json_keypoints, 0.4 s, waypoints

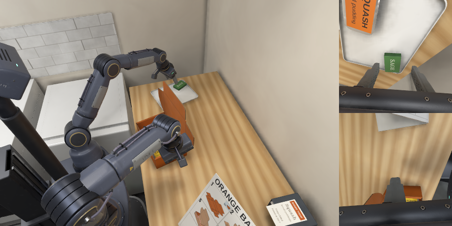R 405 -172 202, 21 1 -98, -98 0 -21, 0. L 646 426 89, 36 12 -92, -30 95 1, 67. Base. Camera 209 -588 933, 26 65 -72, 90 -43 -6
{"right": {"points": [379.8, -172.6, 319.7, 414.3, -171.9, 204.3, 394.8, -171.9, 200.2]}, "left": {"points": [602.4, 411.7, 200.0, 632.7, 467.5, 89.3, 658.8, 384.8, 88.8]}, "base": [0.0, 0.0, 0.000]}

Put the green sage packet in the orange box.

{"right": {"points": [379.5, -172.7, 319.9, 413.9, -171.8, 204.5, 394.3, -171.8, 200.4]}, "left": {"points": [632.2, 414.5, 192.1, 664.3, 471.2, 82.4, 692.2, 389.1, 82.4]}, "base": [-0.1, -0.1, 0.000]}
